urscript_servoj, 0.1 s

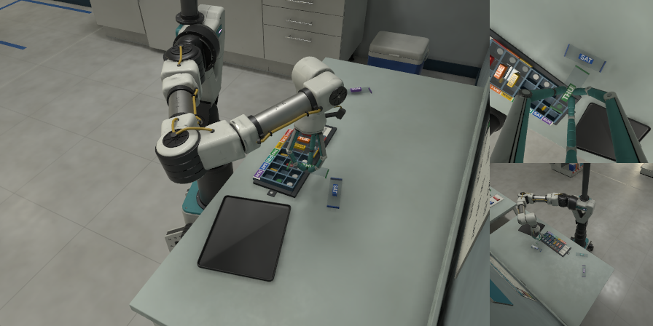R joints 96 75 -81 116 -86 99 -42, 422 -316 937, 0 -1 -100, -12 -99 1, 12, tips 0 -18 200, 7 6 199, -10 6 199. Torso joints 281. Base. Camera 502 -1172 1744, -22 70 -68, 97 24 -7
servoj([1.6734, 1.3118, -1.4072, 2.0272, -1.5061, 1.7271, -0.7325])
rq_move(237)
set_thumb([0.000, -0.018, 0.200])
set_index([0.007, 0.006, 0.199])
set_middle([-0.010, 0.006, 0.199])
set_torso([0.281])
set_base([0.000, 0.000, 0.0000])

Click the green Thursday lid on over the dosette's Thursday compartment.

servoj([1.6723, 1.2282, -1.3982, 2.1601, -1.4796, 1.7247, -0.4356])
rq_move(255)
set_thumb([0.000, -0.012, 0.198])
set_index([0.004, 0.000, 0.197])
set_middle([-0.008, 0.004, 0.198])
set_base([0.000, 0.000, -0.0001])
